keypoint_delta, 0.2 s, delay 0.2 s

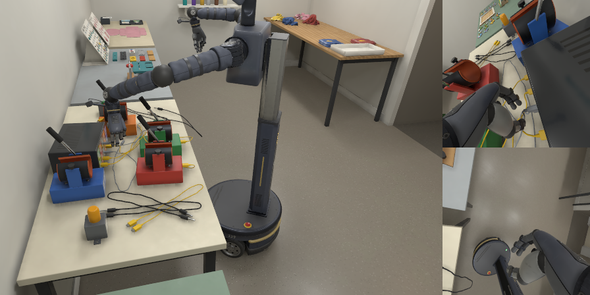R -134 580 2169, 5 74 -67, 35 62 71, 28, tips 15 25 125, 24 68 125, 6 69 125, -10 40 66, -22 39 60. L -483 819 1371, -13 98 16, -40 -20 89, 27, tips 15 -24 124, 24 -66 126, 6 -66 126, -10 -40 66, -21 -40 58. Base. Camera 1711, 2 52 85, 100 -4 0

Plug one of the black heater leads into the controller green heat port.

R500500500498497497501503503t500500500i500500500m500499500r500501499l500500499 L502495501499499505502501497t500499500i500498500m500498500r500500500l500500500 B500500500
